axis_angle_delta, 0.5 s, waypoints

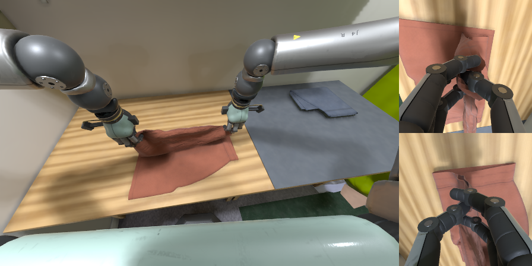R 500 -157 131, 14 2 -99, -99 -6 -14, 0, tips 0 -2 143, 23 -11 141, 0 14 149, -23 -5 142. L 425 222 172, 17 2 -99, 98 7 17, 0, tips 0 1 143, 23 11 141, 0 -13 150, -23 10 141. Base. Head -3 52. Camera 129 -3 573, 61 -3 -79, -5 -100 0

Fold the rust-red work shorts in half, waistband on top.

right position: 3.4 -0.2 3.0; rotation: 0.03 -1.00 0.01 4.8; thumb: 0.0 1.8 -1.1; index: 0.0 -0.1 -0.1; middle: 0.0 -2.2 -0.9; ring: 0.0 -0.1 0.0
left position: 5.2 0.7 5.1; rotation: 0.07 -1.00 0.02 7.5; thumb: 0.0 -1.7 -1.1; index: 0.0 0.1 -0.1; middle: 0.0 2.4 -1.1; ring: 0.0 0.2 -0.2
base: 0.1 0.0 0.0
head: 0.0 -0.1
